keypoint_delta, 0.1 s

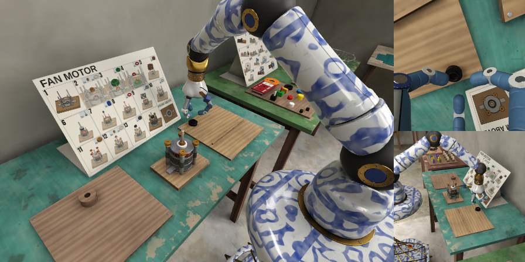R 22 478 716, 0 100 -1, -100 0 5, 35, tips 0 -26 133, 22 13 133, -22 12 132. Base. Camera 542, 5 62 79, 100 -8 0

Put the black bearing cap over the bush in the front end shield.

R502519515496501502505501504t500500500i500500500m500500500 B500500500
